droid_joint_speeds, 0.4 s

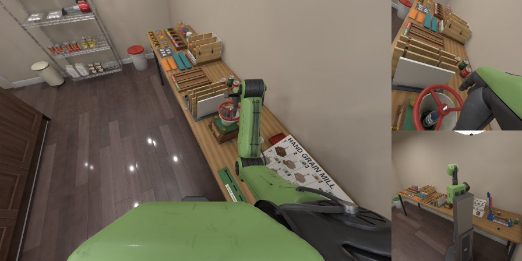R joints 28 5 105 -96 5, 589 -197 299, 0 -3 -100, 99 -10 1, 71, tips 15 -12 123, 16 105 124, 6 43 75, -10 40 66. Torso joints 922. Base. Head 0 58. Camera 119 0 803, 53 0 -85, 0 -100 0

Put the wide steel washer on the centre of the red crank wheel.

[-0.29, 0.18, 0.32, -0.08, 0.32, 0.53, 0.000, 0.042, -0.006, -0.002, -0.051, -0.016, 0.000, 0.000, 0.000, 0.000, 0.000, 0.000, 0.000, 0.000, 0.000, 0.000, 0.00, 0.00]
